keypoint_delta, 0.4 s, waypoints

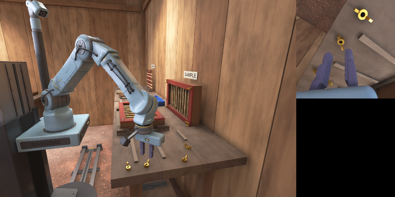R -16 328 483, 0 100 1, -88 -1 48, 26. Base. Camera 391, 0 23 97, 100 0 0

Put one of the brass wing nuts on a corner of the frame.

R502550499502500500502500499
